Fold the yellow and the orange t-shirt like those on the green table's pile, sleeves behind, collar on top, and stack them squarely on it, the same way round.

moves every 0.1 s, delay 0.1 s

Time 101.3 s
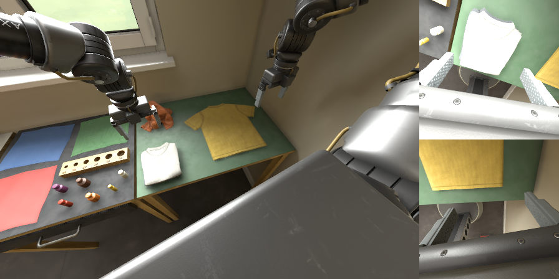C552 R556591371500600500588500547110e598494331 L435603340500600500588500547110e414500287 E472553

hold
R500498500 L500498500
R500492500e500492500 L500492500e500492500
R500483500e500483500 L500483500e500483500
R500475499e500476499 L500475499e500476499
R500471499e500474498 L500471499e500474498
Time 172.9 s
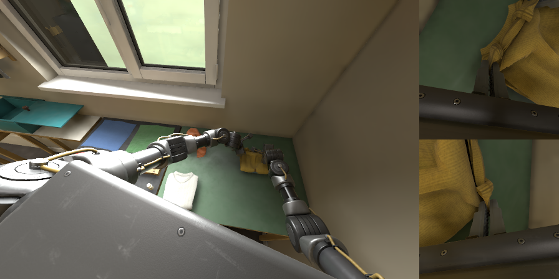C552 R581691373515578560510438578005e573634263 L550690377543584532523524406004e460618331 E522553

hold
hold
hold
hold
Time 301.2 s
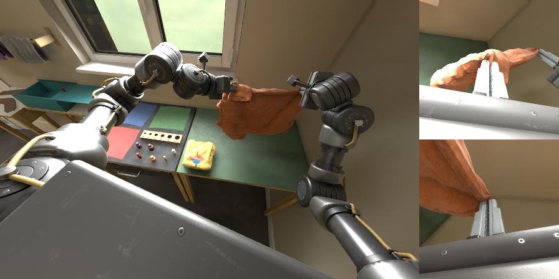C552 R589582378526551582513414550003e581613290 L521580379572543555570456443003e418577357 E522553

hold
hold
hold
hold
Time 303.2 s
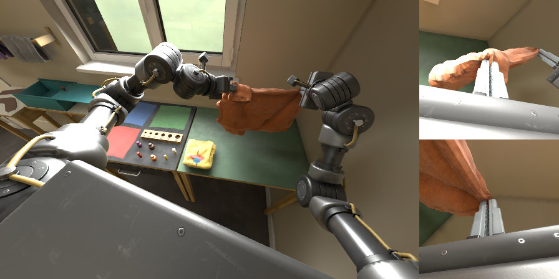C552 R589583378526552581514414550003e580613287 L521581379572543555570456444003e417577355 E522553

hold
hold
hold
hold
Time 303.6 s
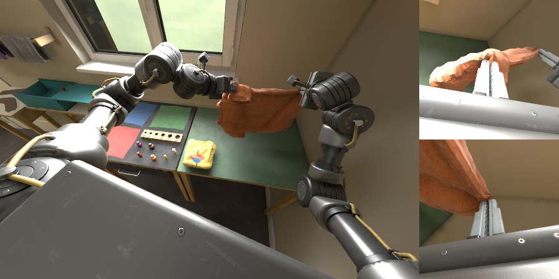C552 R589583378526552581514414550003e580613287 L521581379572543555570456444003e417577355 E522553

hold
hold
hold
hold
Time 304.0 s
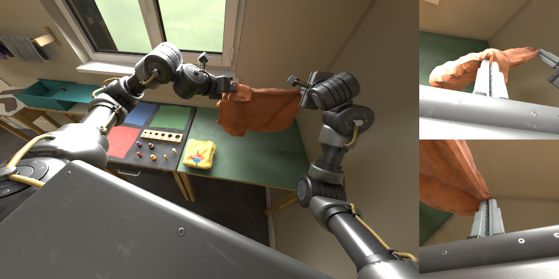C552 R589583378526552581514414550003e580613287 L521581379572543555570456444003e417577355 E522553

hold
R500503494500501500500 L500503497500501501500
R499507487 L501506494
R499509482501502501500 L501508491500502502500
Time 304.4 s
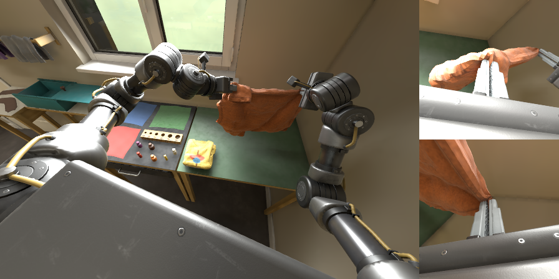C552 R589583376527552581514414550003e580613287 L521582378572544554570456443003e417577355 E522553

R499509480501502501500 L501509489499502502500e498496501
R499511478501503501500 L501511488499503503500e496491501
R499513476501503500500 L501512488499503503500e496494501
R499515473501504501500 L501514486499504503500e499500499
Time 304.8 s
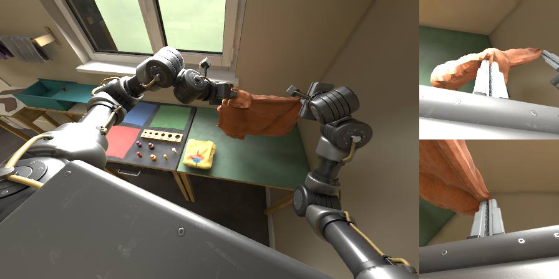C552 R588588369528551581516414548003e578619282 L521586374572547552569458441003e417576355 E522553

R498516470501504501500 L501515484499504503500
R498517467501504501500 L501516483499504504500
R498518465501504501500 L502517483499504504500
R498518465501504501500 L502518482499505504500
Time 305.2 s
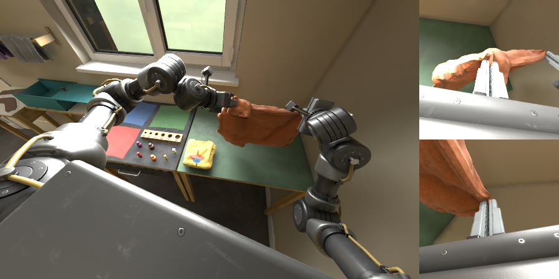C552 R588594356532550580520413546003e579627273 L522592368572550548568461438003e417577355 E522553

R498518465501504501500 L502518482499505504500
R498518466501504501500 L501516483499505503500e499501499
R498517468501504501500 L501516484499504503500e499496501
R499515471501503501500 L501514486500504503500e499497501
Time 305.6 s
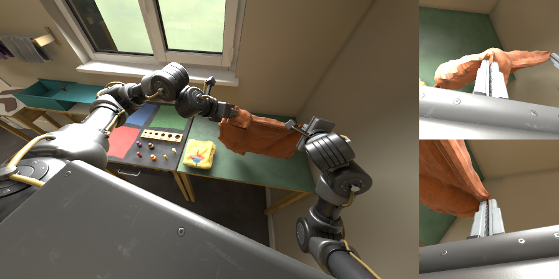C552 R587601343536549579524413543003e580634260 L522598361572555542566463435003e418579355 E522553

R499513474501503501500 L501513487500504503500
R499512477501503501500 L501512488499504502500
R499511480501503501500 L501511489499503502500
R499510482 L501509490500503502500
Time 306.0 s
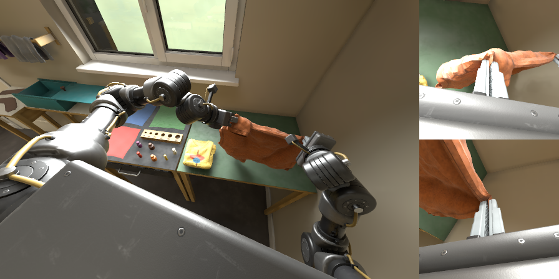C552 R586606333538548579526413541003e582638250 L523604356572557538564465432003e418579355 E522553

R499508484501502500500 L501507492
R499506490 L500505495
R500502496
hold
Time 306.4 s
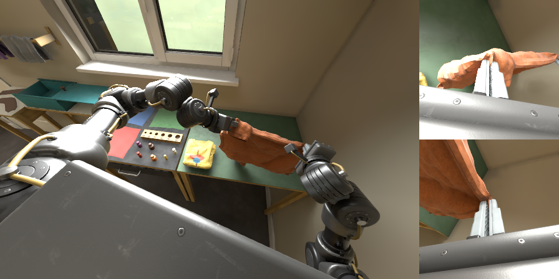C552 R586609328540547578527412539003e584640244 L523606354572558537563466430003e419581354 E522553

hold
hold
hold
hold
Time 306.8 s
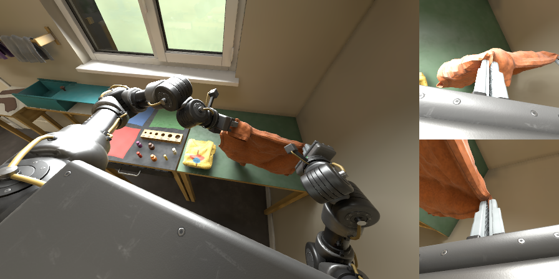C552 R586609328540548578527412539003e584640244 L523606354572559537563466430003e419581354 E522553

hold
hold
hold
hold
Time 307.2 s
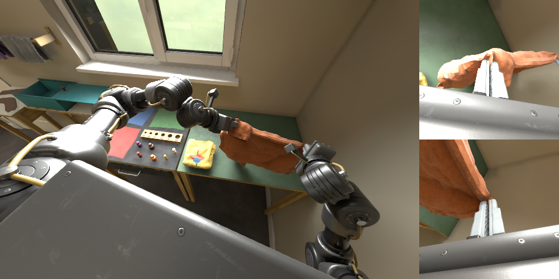C552 R586609328540548578528412539003e584640244 L523606354572559537563466430003e419581354 E522553

hold
hold
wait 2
R500503502498499503500 L501504502499500502500
R502507504496499507500 L502509504498500504500
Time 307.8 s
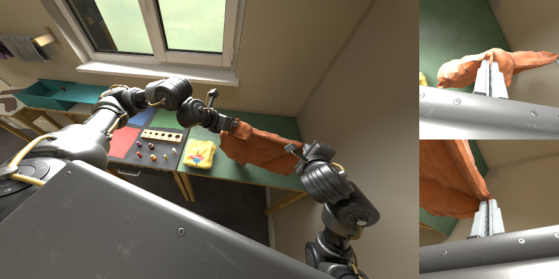C552 R586609328540548578528412539003e584640244 L523606354572559537563466430003e419581354 E522553

R503511506494499509500 L503513506498500506500
R504511508494498508500 L503514507498500506500
R503512509494498507500 L504515509498500506500
R504514510494499506500 L504516511498500507500
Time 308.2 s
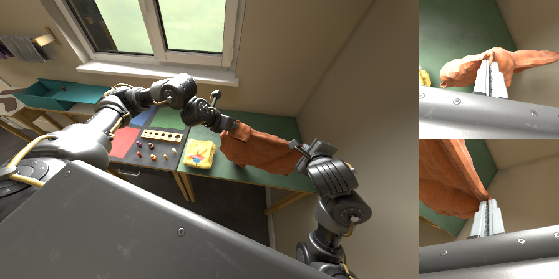C552 R587612330533557575535419546003e577642244 L524610356568564535565468431003e422580355 E522553

R505516512493500504500 L505518512498499507500
R507517514492501502500 L506519515498498506500
R508520517492501501500 L508521517498498506500
R509522520492500500500 L508522520497497505500
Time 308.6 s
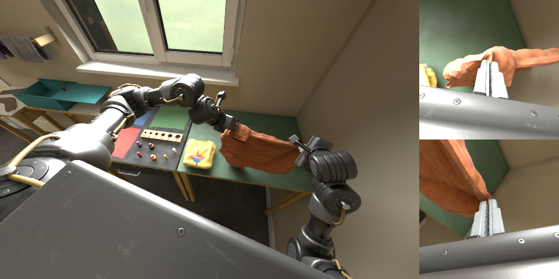C552 R589619335529566570540426554003e572641248 L526617361562571534569472433003e426581355 E522553

R509523521492499500500 L508523521497497505500
R509523521493499500500 L509524521498497505500
R508525521494499500500 L509524521499497504500
R509526520495499501500 L509525521499497504500
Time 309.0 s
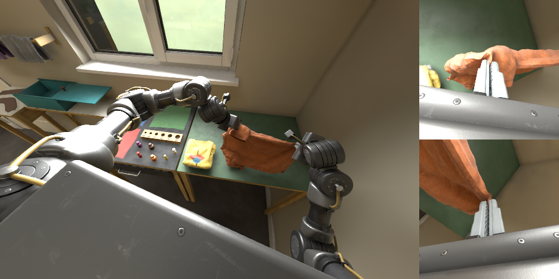C552 R592628343528573562540432562003e576639252 L529626369555576533573475437003e431584355 E522553

R509526519495499501500 L508525520498497504500
R508524519496499501500 L507525519498498504500
R507523518496498501500 L507523517499498503500
R506522516497498502500 L506522516500498503500
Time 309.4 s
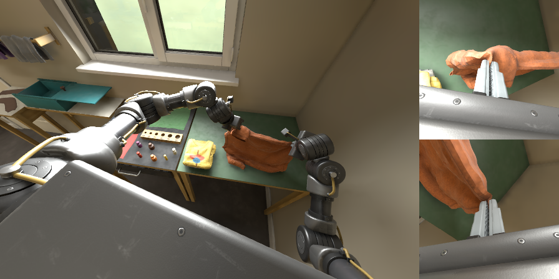C552 R595638351527577557539437567003e580637255 L533637377550580533577477440003e436588354 E522553

R506520514498498502500 L506521514500498502500e511503498
R506518512498499502500 L505519513500499502500
R505517511498498501500 L505516512500499502500
R504515511499498501500 L504515511
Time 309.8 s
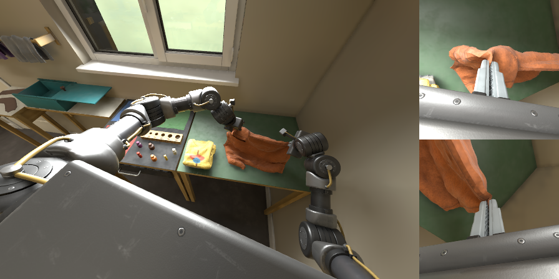C552 R598646357524580555539440570003e582635257 L535645383546582534579479442003e441590353 E522553

R504514510499498501500 L504514510499499501500
R503512508 L503513508
R501508504500500501500 L502508505
R501503501
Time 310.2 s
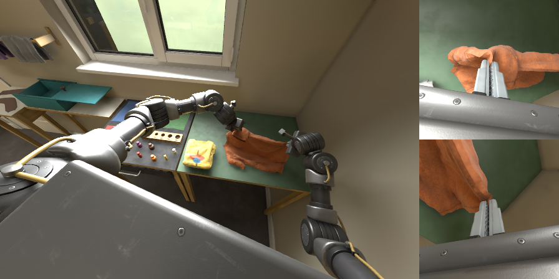C552 R600653361521581554538442572003e584634259 L537652387545583533580480443003e444591352 E522553

hold
hold
hold
hold
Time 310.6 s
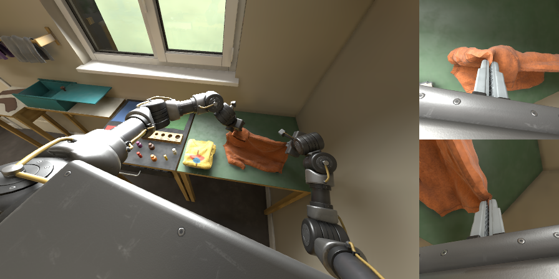C552 R600653361521581554539442572003e584634259 L537652387545583533580480443003e444592352 E522553

hold
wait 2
B504500500
B516500500
B531500500
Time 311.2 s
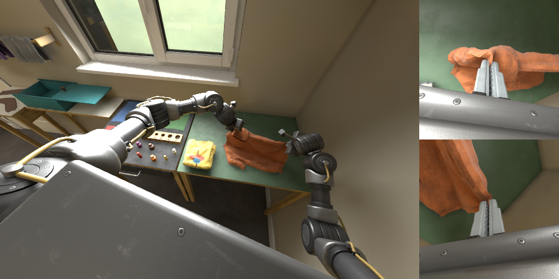C552 R600653362521581555539442571003e584634260 L537651388545583533580480443003e444592352 E522553

B544500501
B551500501
B551500500
B543500500
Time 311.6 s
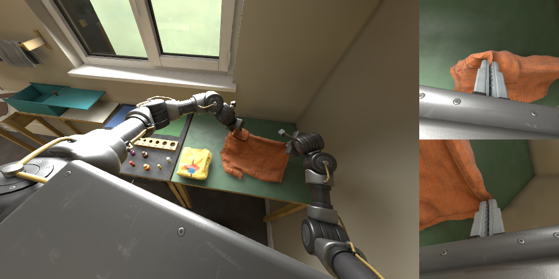C552 R600653361521581554539442572003e583634256 L537652387545583533580480443003e443591348 E522553

B530500500
B514500500
hold
hold
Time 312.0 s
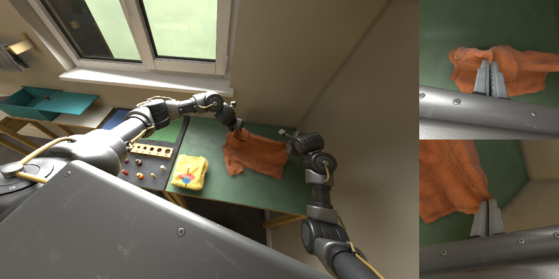C552 R600654360521582554539443572003e583633258 L537653387545583533580480443003e444591350 E522553

hold
hold
hold
hold
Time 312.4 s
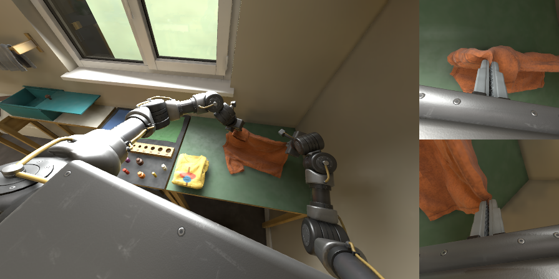C552 R600653361521581554539442572003e584634259 L537652387545583533580480443003e444592352 E522553

hold
hold
hold
hold
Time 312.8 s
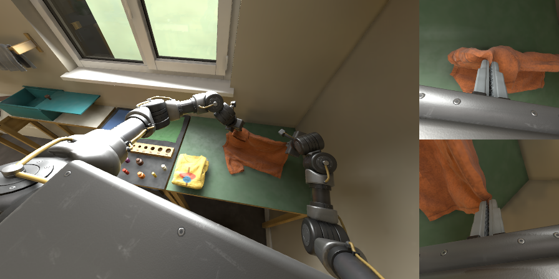C552 R600653361521581554539442571003e584634260 L537652388545583533580480443003e445592352 E522553

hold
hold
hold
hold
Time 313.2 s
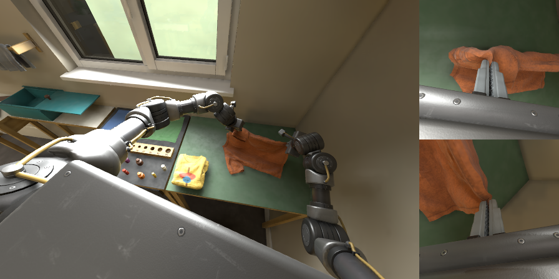C552 R600653361521581554539442572003e584634259 L537652387545583533580480443003e444591352 E522553

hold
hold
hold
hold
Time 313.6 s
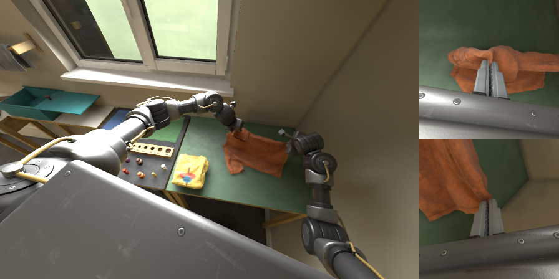C552 R600653361521581554539442572003e584634259 L537652387545583533580480443003e444592352 E522553

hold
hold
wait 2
R500500499 L499500499 B501500500
R499500497 L499500497 B502500500
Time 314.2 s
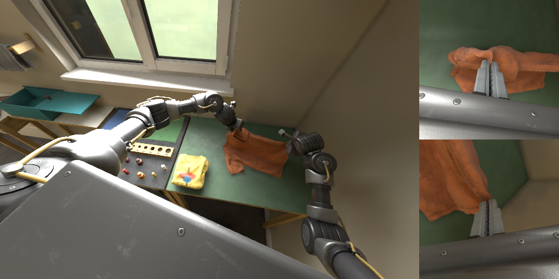C552 R600653361521581554539442572003e584634259 L537652387545583533580480443003e444592352 E522553

R498500496 L498500496 B504500500
R497500494 L498500494 B506500500
R497500493 L497500493 B508500500
R496501491 L496500491 B510500500
